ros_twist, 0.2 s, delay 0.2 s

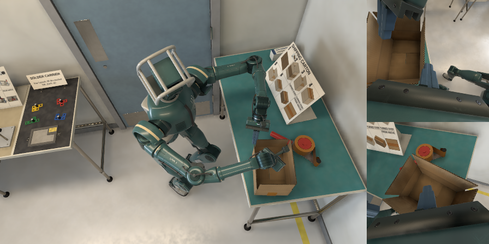R 615 64 233, 17 57 -80, 96 -29 0, 0. L 478 86 239, 21 -55 -81, -94 -35 0, 0. Base. Camera 655 -546 1468, -38 37 -85, 81 58 -11

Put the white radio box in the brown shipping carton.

right_twist: {linear: {x: 0.000, y: 0.000, z: 0.000}, angular: {x: 0.00, y: 0.00, z: 0.00}}
right_gripper: {position: 0.000}
left_twist: {linear: {x: 0.000, y: 0.000, z: 0.000}, angular: {x: 0.00, y: 0.00, z: 0.00}}
left_gripper: {position: 0.000}
cmd_vel: {linear: {x: -0.037, y: 0.139}, angular: {z: -0.24}}
